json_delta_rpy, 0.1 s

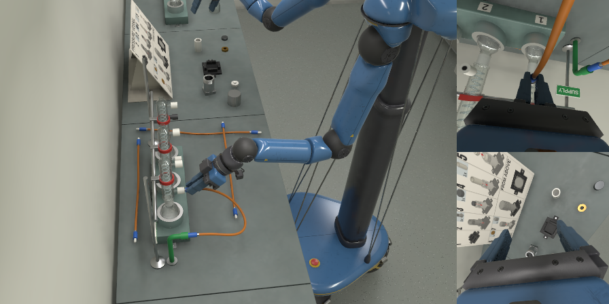R 485 -666 1086, 37 -10 -92, -80 -54 -26, 94. L 611 281 990, 74 -1 -67, 1 100 0, 13. Base. Camera 646 1376 2213, -10 -71 -70, -99 13 1

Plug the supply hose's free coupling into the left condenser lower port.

{"left": {"position": {"x": -8.5, "y": 0.7, "z": -0.7}, "rotation": {"roll": 0.3, "pitch": 1.1, "yaw": -0.2}, "grip": 0.00}, "base": {"forward": 0.5, "left": 0.0, "turn_left": -0.1}}
